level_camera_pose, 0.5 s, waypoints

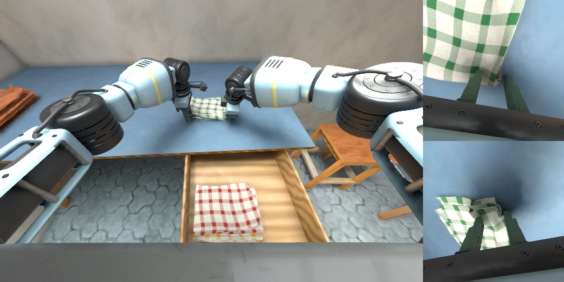R 77 427 496, -6 94 35, -6 35 -94, 36. L -106 432 492, 6 100 6, -6 7 -100, 39. Base. Head 0 52. Camera 1251, 0 78 62, 100 0 0
R519607374494594535494535406036 L474608373506600506494507400039 B500500500 E500500

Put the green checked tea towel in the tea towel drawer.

R519608375493599512494512401030 E499499
